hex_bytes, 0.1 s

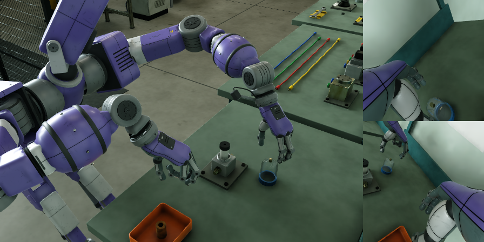R -30 588 599, 0 100 0, 99 0 -15, 46, tips 15 16 125, 24 77 125, 6 78 125, -10 40 66. L 246 658 774, -1 100 0, -53 -1 85, 70, tips 15 -4 124, 23 -89 126, 6 -89 125, -10 -40 66. Base. Camera 780, -2 58 82, 100 3 0

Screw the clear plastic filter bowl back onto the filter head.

8008008008008008008488008008008008008008008008008008008007FE7F981B80080080044E800800800800800800800800800800800800800800800
